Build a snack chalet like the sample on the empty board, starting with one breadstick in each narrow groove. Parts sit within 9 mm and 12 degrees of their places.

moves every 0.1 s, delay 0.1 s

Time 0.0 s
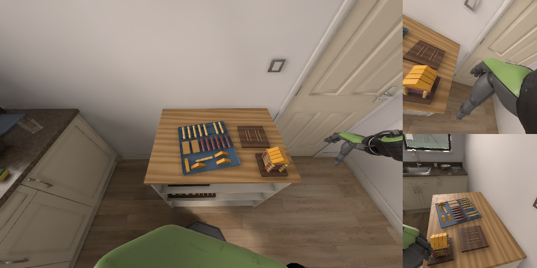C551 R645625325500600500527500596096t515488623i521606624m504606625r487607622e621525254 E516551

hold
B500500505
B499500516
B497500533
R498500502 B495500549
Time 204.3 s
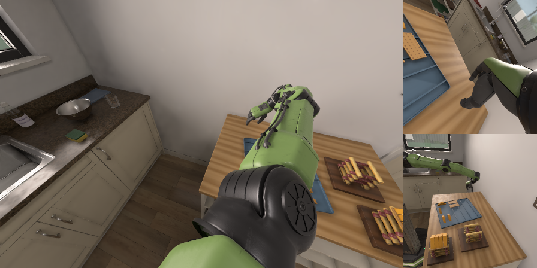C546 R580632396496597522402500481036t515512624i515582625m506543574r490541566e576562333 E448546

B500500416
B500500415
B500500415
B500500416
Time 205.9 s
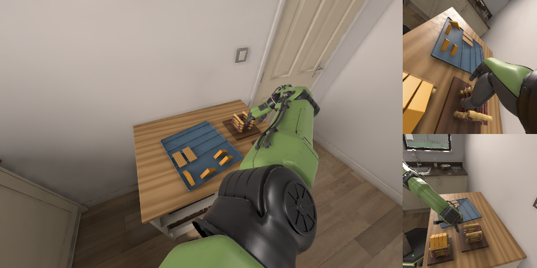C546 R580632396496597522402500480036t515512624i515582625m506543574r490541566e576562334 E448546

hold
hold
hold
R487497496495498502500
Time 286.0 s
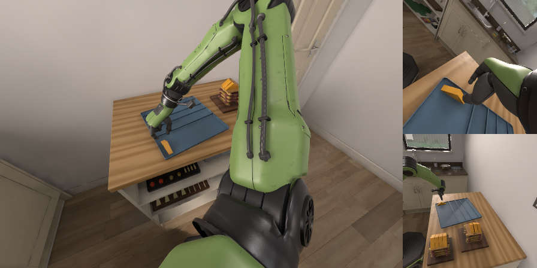C546 R463603345494600507419499442019t515523624i515570626m507543574r490540566e534508336 E448546

R500505499e500505500
hold
hold
R500500500
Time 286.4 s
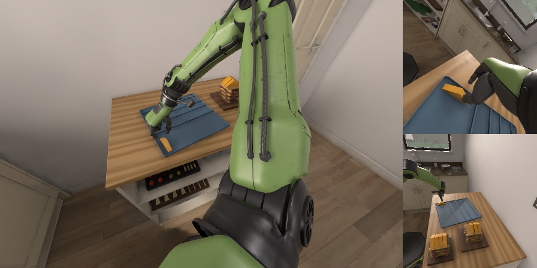C546 R463602345494600507419499441019t515523624i515570626m507543574r490540566e534508335 E448546

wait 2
R501504499
R501510497500501500500
R502514497501502501500
R501514498502501502500
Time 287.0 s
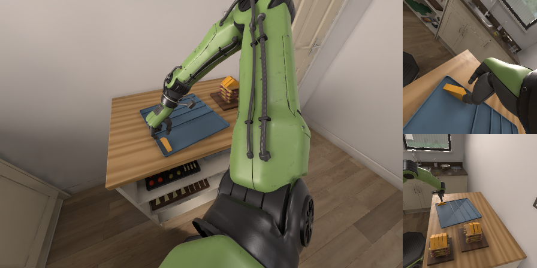C546 R464604344494600507419499442019t515523624i515570626m507543574r490540566e534509336 E448546

R501513499502501502500
R500510499502501501500
R500507499503500501500
R500506499
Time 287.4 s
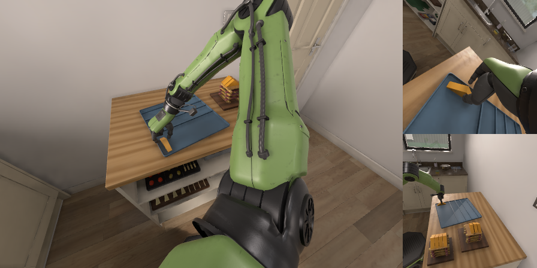C546 R464609344492599509418498443019t515523624i515570626m507543574r490540566e535512337 E448546

R500504499502500500500
R500502500
hold
hold
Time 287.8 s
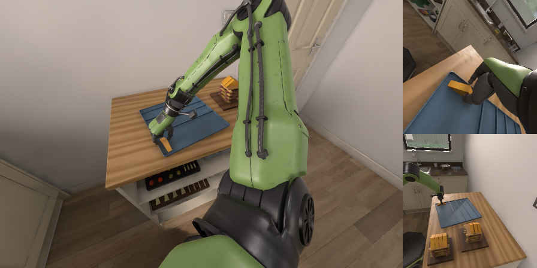C546 R464610343491599512418500443019t515523624i515570626m507543574r490540566e535512338 E448546

Rt501503500i500498500
Rt501506500i500494500
Rt500506500
Rt500505500i500494500
Rt499504500i500494500
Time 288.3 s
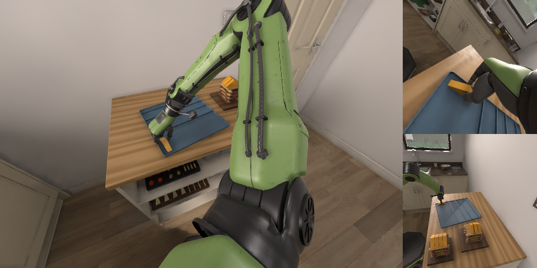C546 R464610344491599512418500443011t515528625i515566626m507543574r490540566e535512338 E448546

Rt500504500
Rt500503499i500496499
Rt501507497i501493497m500500497r500500497
Rt501507498
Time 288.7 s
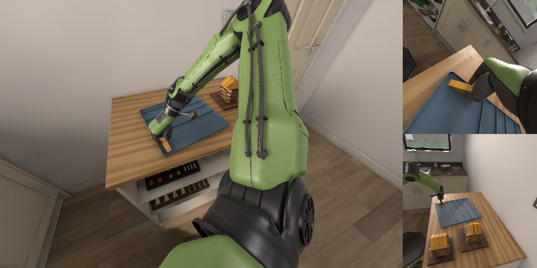C546 R464610344491599512418500443007t515530625i515562626m507543574r490540566e535512338 E448546

Rt501509498i501492498m500500497r500500497
Rm500500497r500500497
Rm500500497
Rm500500497r500500497
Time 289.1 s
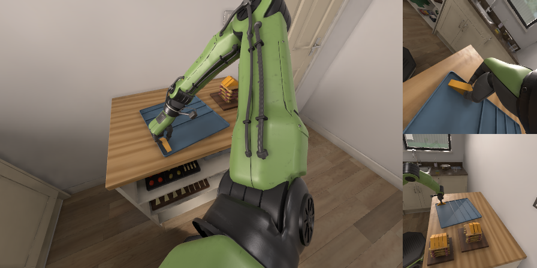C546 R464610344491599512418500443006t515531624i515562626m507543570r490540562e535512338 E448546

hold
R500498500m500500497r500501498
R500495500e501495500
R500491500e501491500
